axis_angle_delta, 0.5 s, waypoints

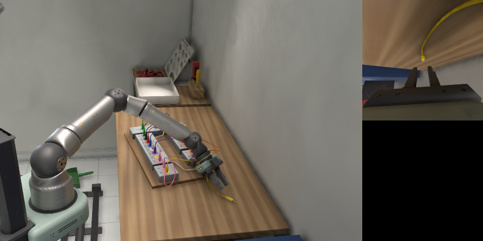R 581 -377 921, -1 -76 -65, 100 -1 -1, 26. Base. Camera -536 -977 1805, 72 54 -43, 62 -79 5

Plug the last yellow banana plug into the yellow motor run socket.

position: 0.1 -3.0 -5.1; rotation: 1.00 -0.04 -0.05 1.7
